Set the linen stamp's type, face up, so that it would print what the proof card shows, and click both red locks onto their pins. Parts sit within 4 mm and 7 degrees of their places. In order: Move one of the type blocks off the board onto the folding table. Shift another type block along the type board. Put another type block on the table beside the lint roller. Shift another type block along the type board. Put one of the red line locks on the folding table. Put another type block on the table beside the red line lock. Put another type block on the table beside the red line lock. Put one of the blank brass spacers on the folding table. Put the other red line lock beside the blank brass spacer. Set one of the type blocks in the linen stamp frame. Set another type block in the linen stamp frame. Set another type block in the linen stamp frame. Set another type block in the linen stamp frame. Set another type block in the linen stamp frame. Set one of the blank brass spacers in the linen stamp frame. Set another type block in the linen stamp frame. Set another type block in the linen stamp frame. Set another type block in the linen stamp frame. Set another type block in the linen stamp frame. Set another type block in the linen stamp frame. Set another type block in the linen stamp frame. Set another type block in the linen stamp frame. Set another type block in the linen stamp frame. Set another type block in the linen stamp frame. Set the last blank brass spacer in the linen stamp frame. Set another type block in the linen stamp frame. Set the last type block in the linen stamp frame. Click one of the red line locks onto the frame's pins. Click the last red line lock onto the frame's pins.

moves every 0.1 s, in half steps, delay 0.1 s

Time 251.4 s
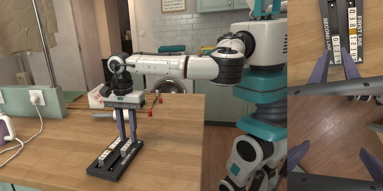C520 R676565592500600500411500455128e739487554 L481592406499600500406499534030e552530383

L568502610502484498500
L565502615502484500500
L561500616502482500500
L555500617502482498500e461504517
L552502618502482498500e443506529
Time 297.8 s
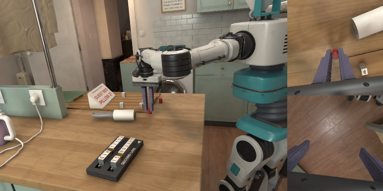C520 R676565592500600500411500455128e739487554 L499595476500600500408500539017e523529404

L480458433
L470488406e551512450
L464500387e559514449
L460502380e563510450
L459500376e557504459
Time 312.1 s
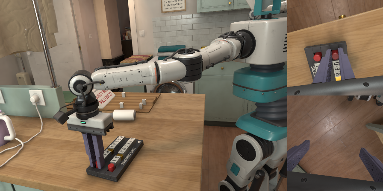C520 R676566592500600500411500455128e739486554 L456599381500600500408500539017e529530398

L500526500
L498530500
hold
hold
hold
L500514500
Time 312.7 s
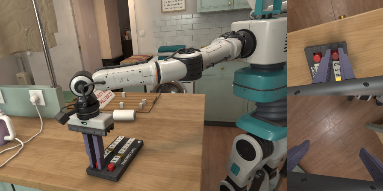C520 R677566593500600500411500455128e739486554 L456600381499600500408499539017e529530398

L500502500
L500500502
hold
hold
hold
L500500502500500500513
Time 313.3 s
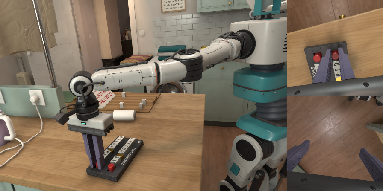C520 R676565592500600500411500455128e739486554 L456600381500600500408500539017e529530398

hold
hold
hold
hold
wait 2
L500480500
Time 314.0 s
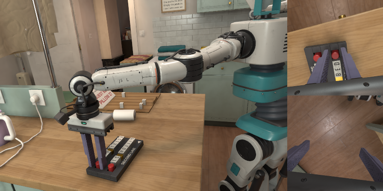C520 R676565592500600500411500455128e739486554 L456600381500600500408500539030e529530398

L500458502
L512450510
L527448521
L548438535
L564426550
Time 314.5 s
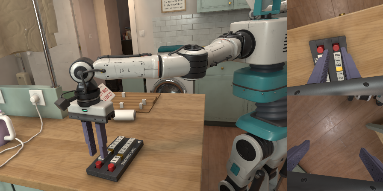C520 R676565592500600500411500455128e739486554 L459589384499600500408500539030e533527394

Re500498500 L571424554e558476463
L566432551e551456473
L549450539e536452484
L532466526e521474492
L515484513e507492496
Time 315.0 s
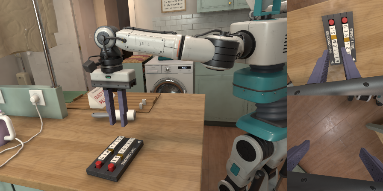C520 R676566592500600500411500455128e739487554 L475571396499600499408499539030e548518385

Le498496500
L500502500502500498500
hold
hold
hold
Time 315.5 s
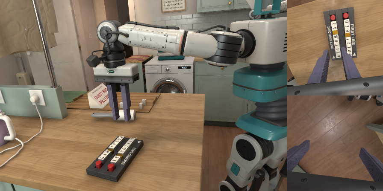C520 R676565592500600500411500455128e739486554 L477569398500600500408500539030e549517384

hold
hold
hold
hold
hold
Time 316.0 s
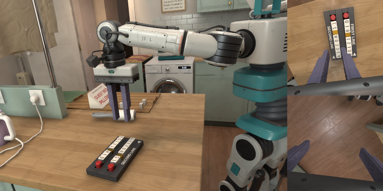C520 R676565592500600500411500455128e739486554 L477569398500600500408500539030e549517384

hold
hold
hold
hold
hold
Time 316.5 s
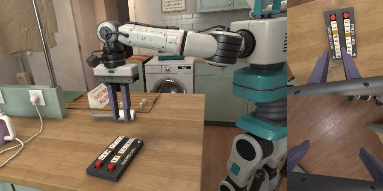C520 R676565592500600500411500455128e739486554 L477569398500600500408500539030e549517384

done
